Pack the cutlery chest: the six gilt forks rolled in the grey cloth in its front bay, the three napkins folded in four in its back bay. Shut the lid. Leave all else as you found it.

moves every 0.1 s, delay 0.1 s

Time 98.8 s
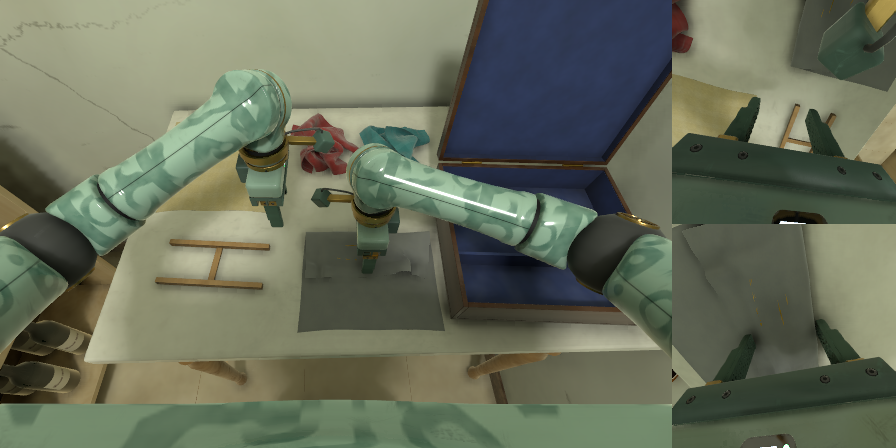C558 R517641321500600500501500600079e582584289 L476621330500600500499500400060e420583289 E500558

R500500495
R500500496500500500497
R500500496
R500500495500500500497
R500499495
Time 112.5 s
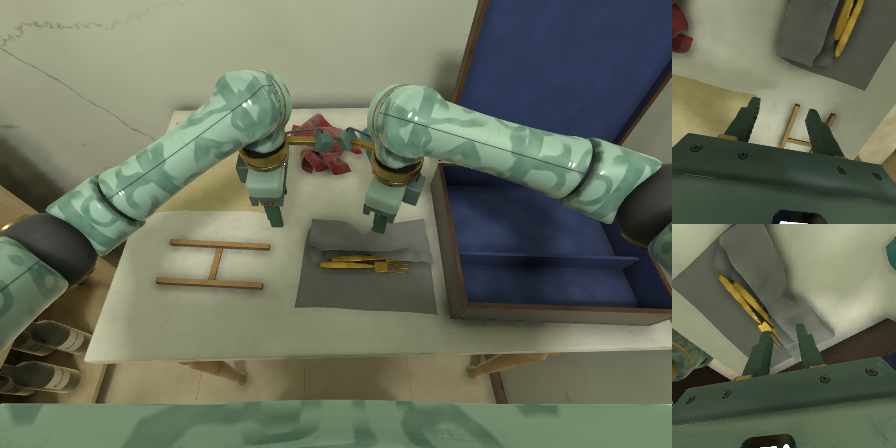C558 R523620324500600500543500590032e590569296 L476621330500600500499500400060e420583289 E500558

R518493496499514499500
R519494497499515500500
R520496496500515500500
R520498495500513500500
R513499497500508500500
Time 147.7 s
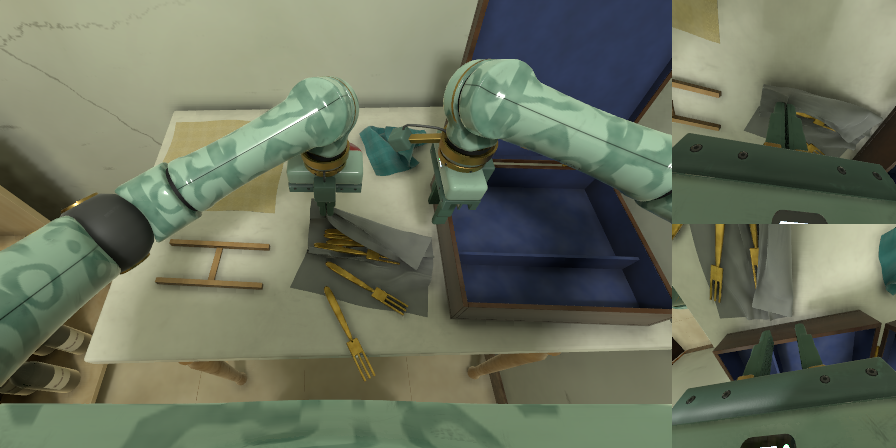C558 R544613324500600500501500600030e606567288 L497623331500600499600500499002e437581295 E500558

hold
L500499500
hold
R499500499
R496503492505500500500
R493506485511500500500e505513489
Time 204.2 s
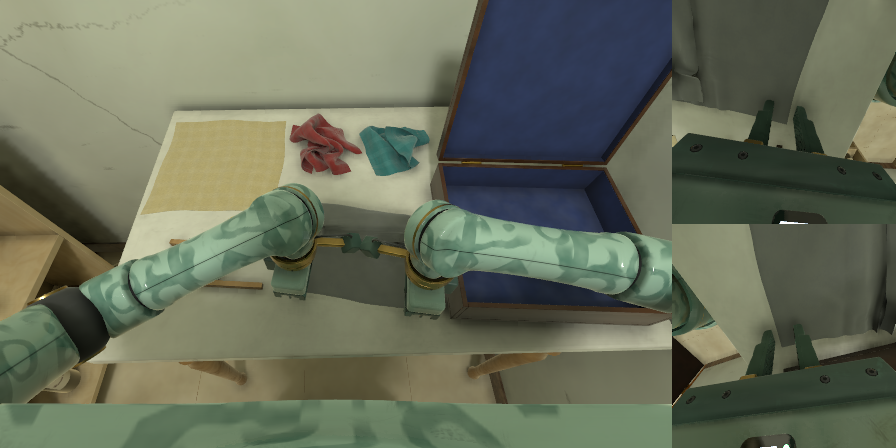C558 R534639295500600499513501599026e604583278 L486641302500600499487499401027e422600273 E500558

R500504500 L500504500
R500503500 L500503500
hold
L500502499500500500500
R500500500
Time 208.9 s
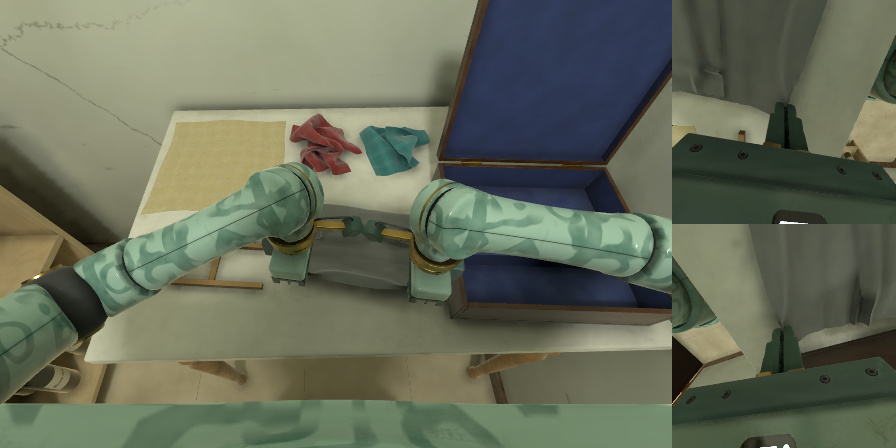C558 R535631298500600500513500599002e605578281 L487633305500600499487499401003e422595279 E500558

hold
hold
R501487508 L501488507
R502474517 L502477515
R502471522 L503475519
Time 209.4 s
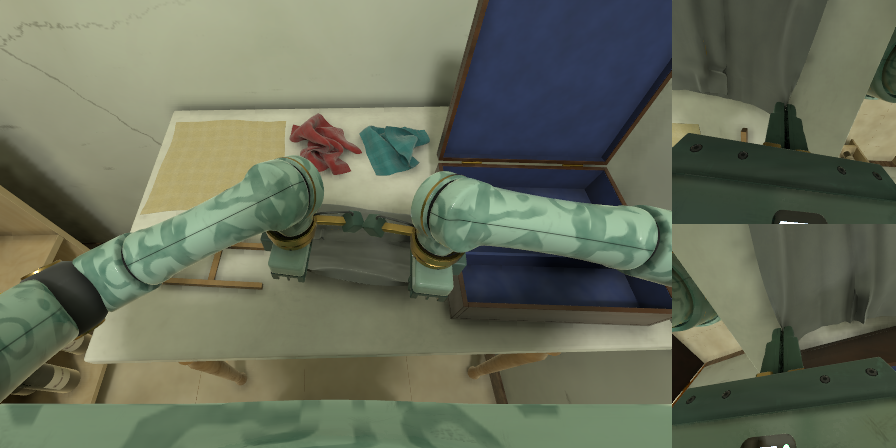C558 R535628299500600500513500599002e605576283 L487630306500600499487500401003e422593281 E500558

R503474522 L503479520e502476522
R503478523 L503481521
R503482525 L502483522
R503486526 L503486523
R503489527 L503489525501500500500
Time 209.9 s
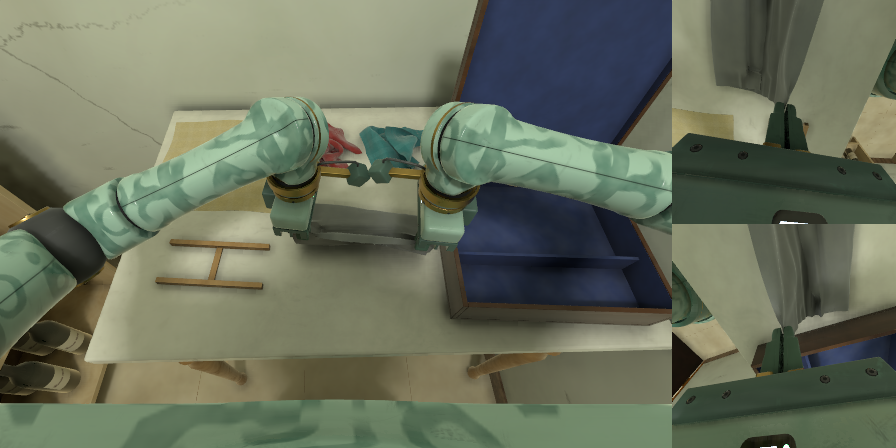C558 R536615312500600500513500599002e604566289 L488619317500600499486499401003e423582291 E500558

R504493528e494499505 L503494526
R504497528 L504497526
R504499529 L504498527
R504499530 L504499527e518498504
R504502529 L503502527e520501502
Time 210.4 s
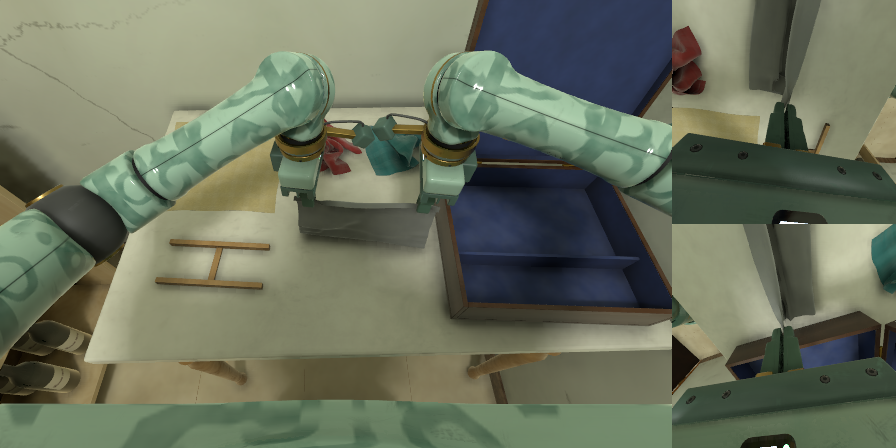C558 R538612327500600499513501599002e601564292 L490616331500600499486499401003e430578296 E500558

R503506529 L503506527
R503511527 L503510525
R503514525 L503512522
R503515519 L502513517
R502516514 L502514513
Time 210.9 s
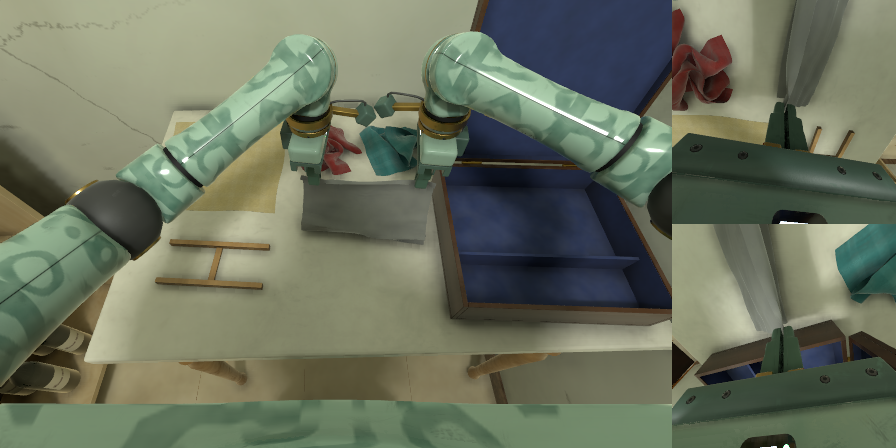C558 R540616343500600499513501599002e594566295 L492620345500600499487499401003e441578297 E500558

R501517511 L502515510
R501517509 L501515509e512503497
R501517508 L501516507e511504497
R501517507 L501515506
R501517506 L501515506
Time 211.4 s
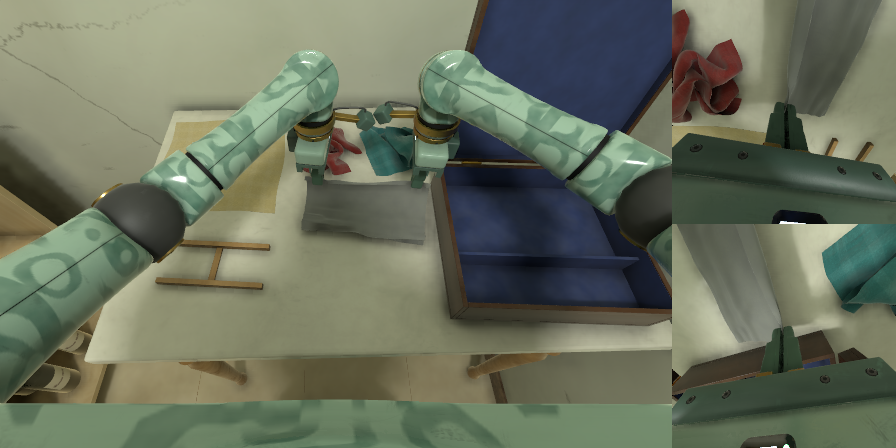C558 R541626349500600499513501599002e589571295 L493628351501600499487499401003e447579296 E500558

R501516506 L500514505
R500516504 L500514504
R500515503 L500514504
R501515503 L501513504
R500513503 L500512503
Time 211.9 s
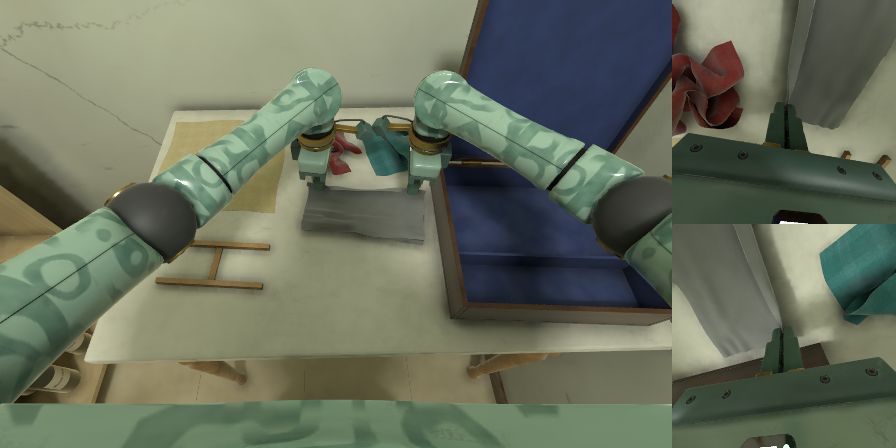C558 R542635352500600500513500599002e585574295 L493636354500600499486499401003e451578296 E500558

R500508501 L500507501
hold
L500500499
hold
hold
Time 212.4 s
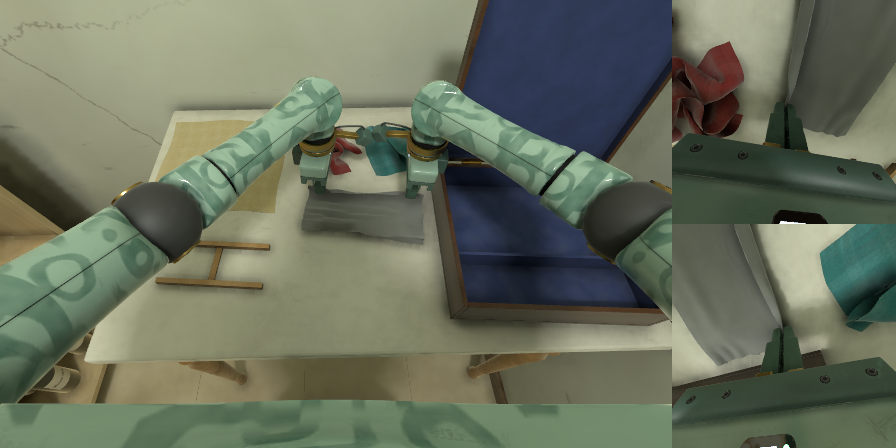C558 R542639353500600500513500599002e583576294 L493640355501600500487500401003e452578296 E500558

hold
R500500502502503500500 L500500501501500501500
R500500505504506501500 L501500503502500501500
R500501506504508501500 L501500504503500500500
R501501506505508500500 L501501504503500499500
R500501506505507500500 L500502503503500500500
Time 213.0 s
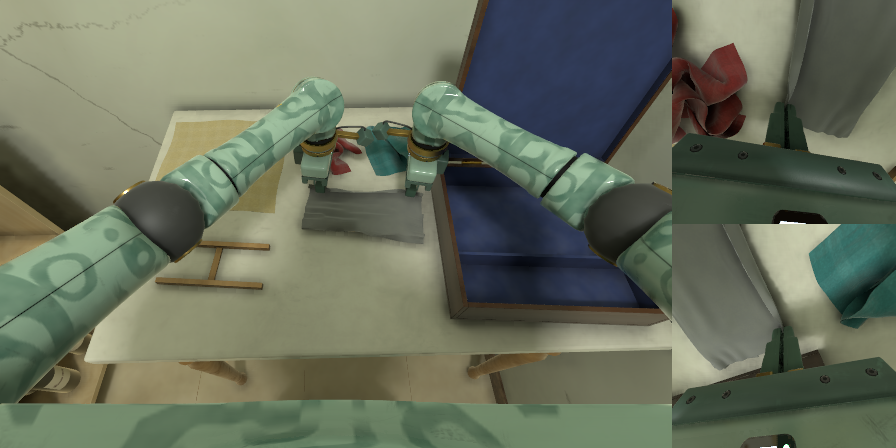C558 R542639355500600504520496598002e584576294 L493640356500600502487502401003e452578296 E500558

R501501506505507501500 L500501503503500500500
R501501506505508501500 L501501503503500500500
R501500506505507501500 L501500504503500500500
R500500503503504500500 L501500502502500500500
hold
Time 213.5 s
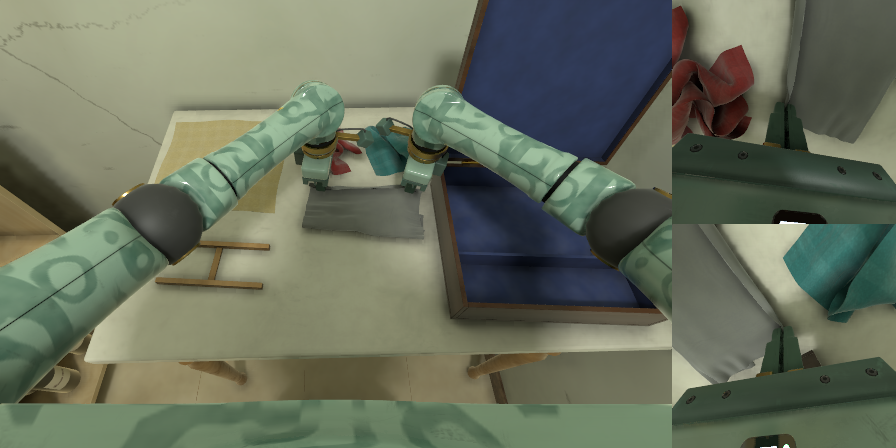C558 R542640358500599513534488593002e585577293 L494641358500600507487507401003e452578296 E500558

hold
hold
hold
R500499500500500500520 L500499500500500500520
hold
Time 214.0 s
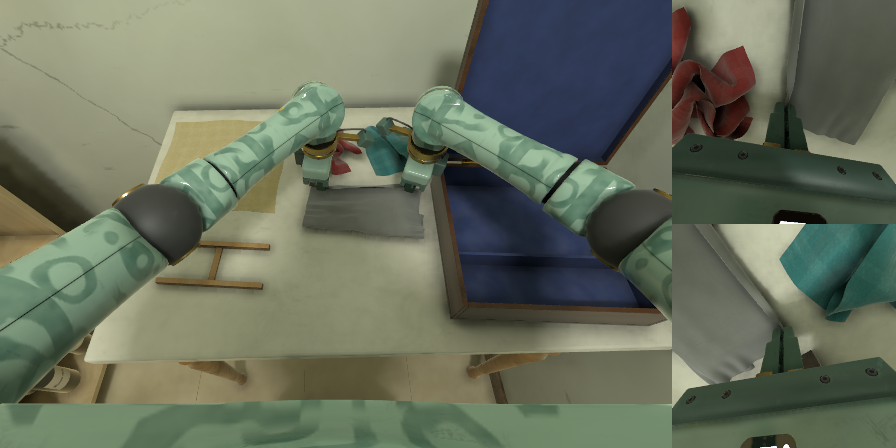C558 R542640358500599514535487593005e585577293 L494641358500600508487508401003e452578295 E500558

hold
hold
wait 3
R500494500 L499494500
R499487500 L499488501
R499482501 L499482501
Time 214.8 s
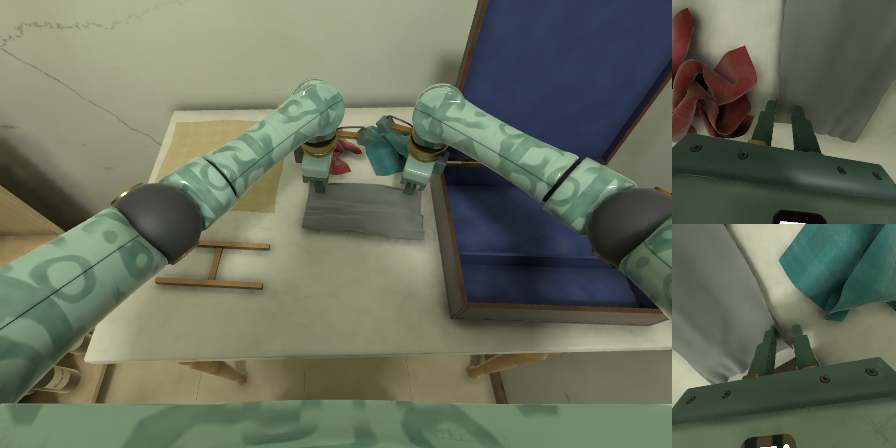C558 R542638358500599514535487593022e585577293 L494639359500600508486508401023e452578296 E500558

R498480501499500500540 L498479500500499500500
R496480497497497500540 L494480497499497500500
R494481492495494499540 L488482492497496500500
R491482487494492499538 L481482485496495500500
R488484484494492500500 L475483480496494500500
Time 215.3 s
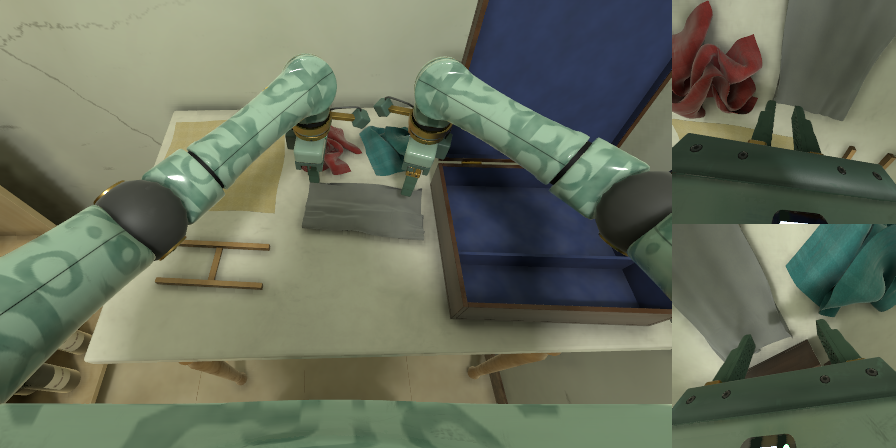C558 R540628357500600509529492595095e585573295 L490629357500600506491506401023e447578296 E500558

R486487483494493500500 L473486477495494500500
R485491482494493499500 L474489476495495500500
R484495484496494499500 L476491476497494500500
R483498485498496500500 L478493476499493500500
R483500486499497500500 L480495474499492500500
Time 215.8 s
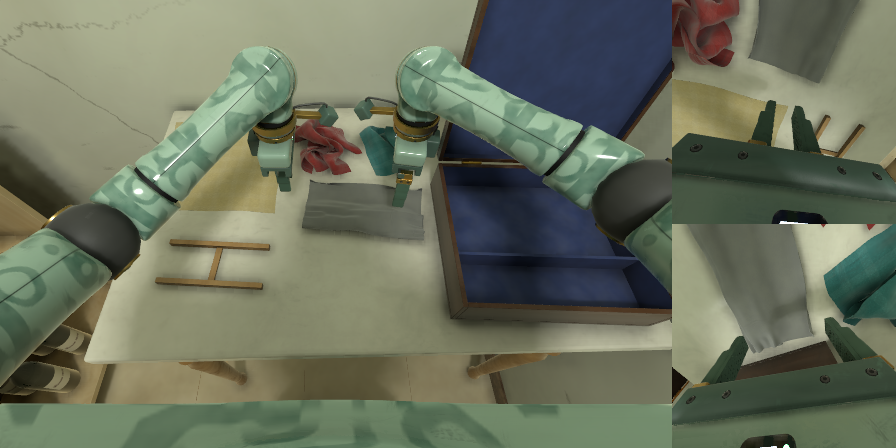C558 R532623348500600500517500599100e584570297 L477622345500600501502501400023e432583292 E500558

R482501486500497500500 L480496472499492500500
R479502486500497500500 L480498470499492500500
R479503487500497500500 L482499471499493500500
R487502492 L489500481498495500500
hold
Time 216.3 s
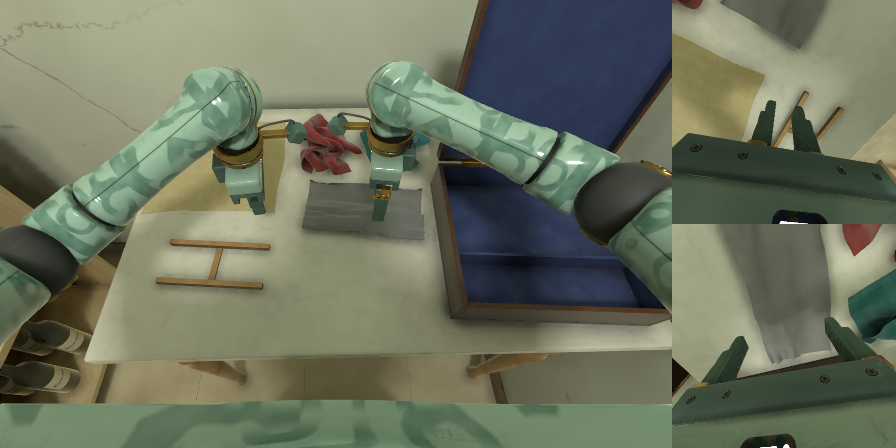C558 R522624341500600500511500599100e580572298 L467621331500600501515501401023e415585286 E500558

L501500499
hold
R498501498500500500496
R488509496
R478517494500499500496
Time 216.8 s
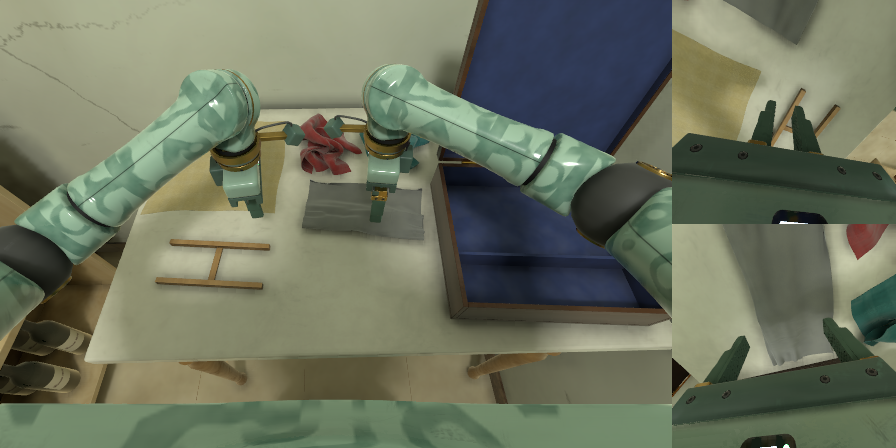C558 R521625341500600500511500599096e579572298 L467621330500600499516499401023e413584286 E500558

R478519495
R483517496500499501496
R492516497 L500499499
R498514498501499500500
R500512500
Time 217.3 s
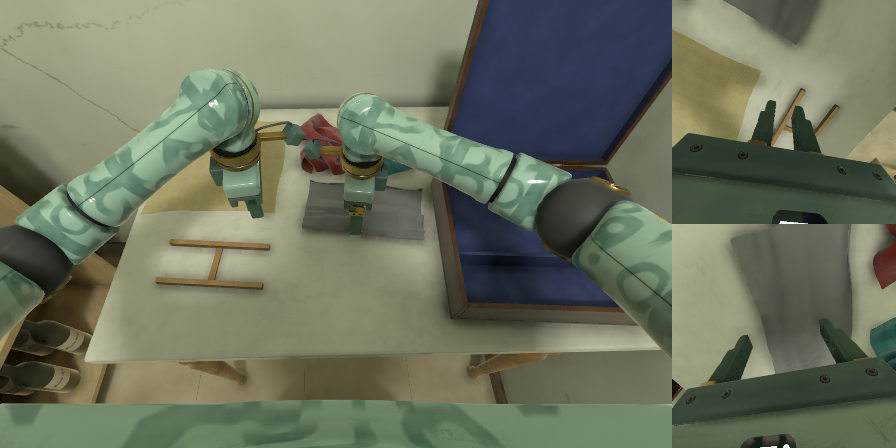C558 R512635339500600499510501600088e571577296 L466621330500600499516499401023e413584286 E500558

R500511500
R500510499
R500508499
R500506500
R500505500
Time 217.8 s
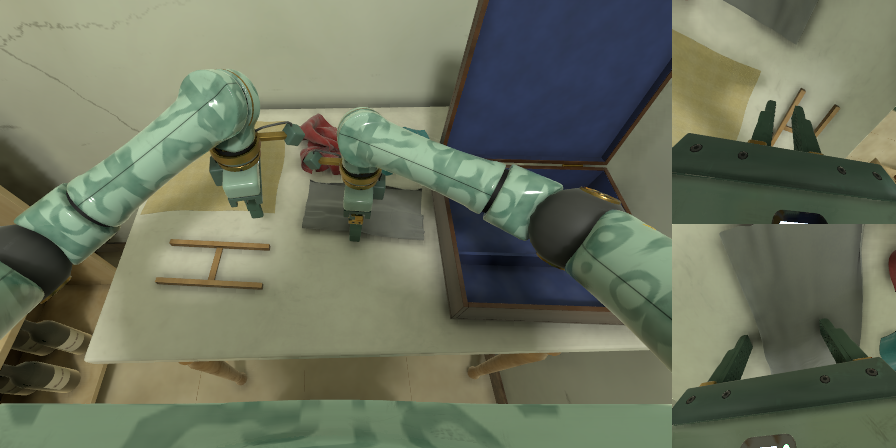C558 R512641339500600500509500600088e570580295 L466621330500600499516499401023e413584286 E500558

hold
R500501499
hold
hold
R500499500500500500497
hold
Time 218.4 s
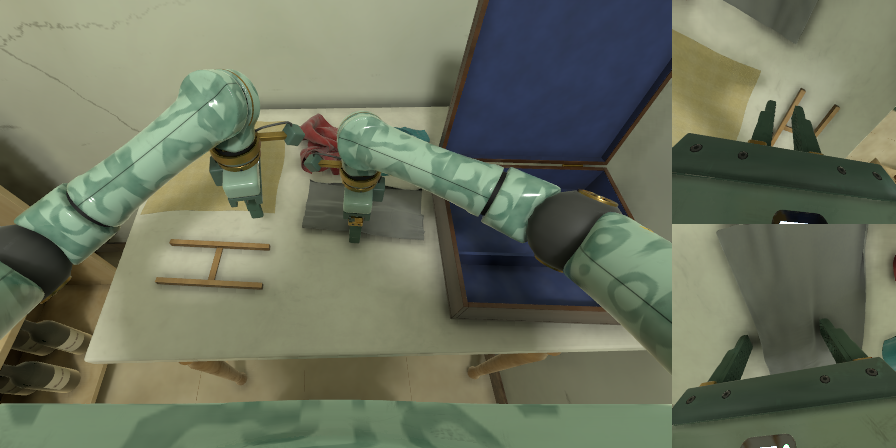C558 R512642339500600500509500600088e569580295 L466621330500600499516499401023e413584286 E500558

R500499499500500500497
R500500499
R500500499500500500497
hold
R500499500500500500497
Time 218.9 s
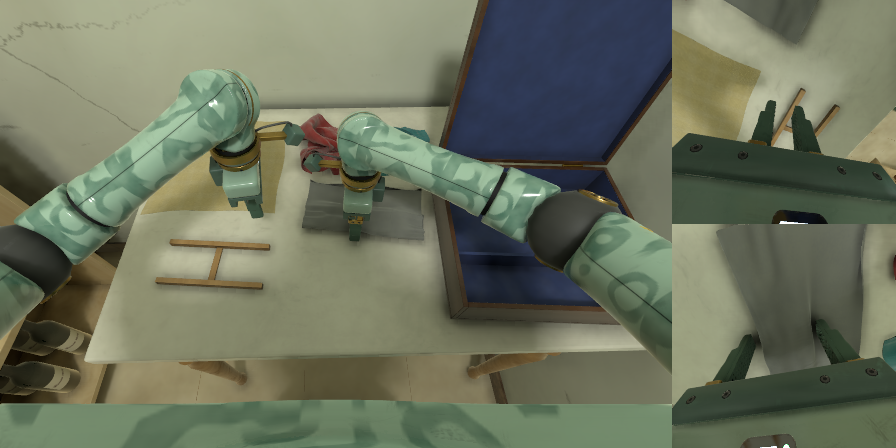C558 R512642338500600500509500600079e569580295 L466621330500600499516499401023e413584286 E500558

hold
R500499500500500500497
hold
R500500499500500500497
hold
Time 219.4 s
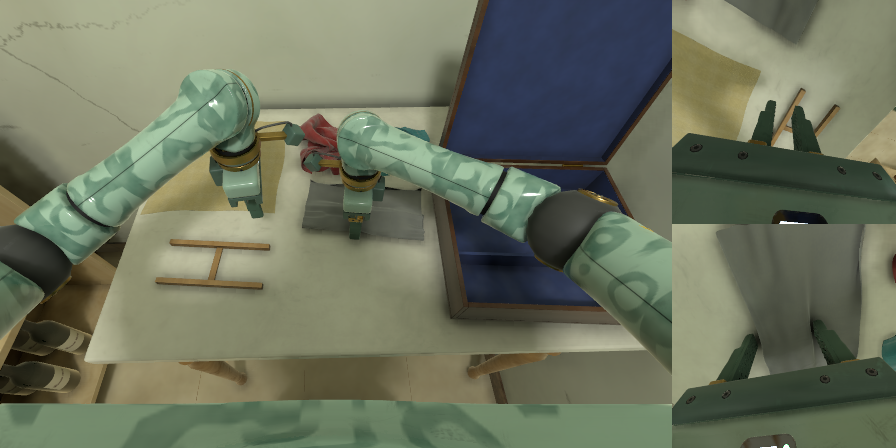C558 R512642339500600500509500600070e569580295 L466621330500600499516499401023e413584286 E500558

R500500500500500500497
hold
R500499500500500500497
hold
R500500499500500500497
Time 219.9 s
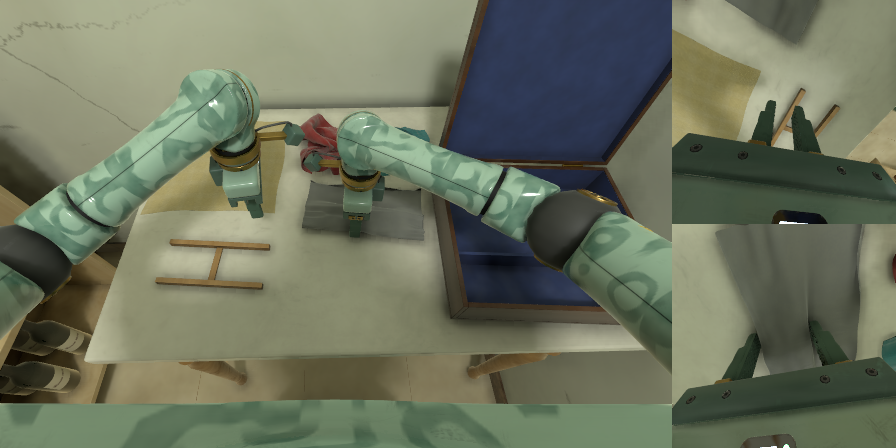C558 R512642339500600500509500600064e569580295 L466621330500600499516499401023e413584286 E500558

hold
R500500499500500500497
hold
hold
hold
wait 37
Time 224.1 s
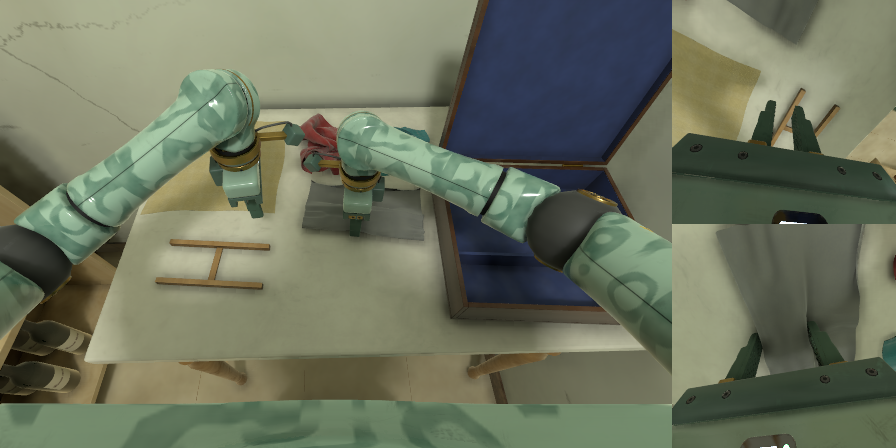C558 R512642339500600500509500600058e569580295 L466621330500600499516499401023e413584286 E500558

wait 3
R500499500500500500497
hold
R500499499500500500497
R500500499500500500497
R501500500500500500497
R500500500500500500497
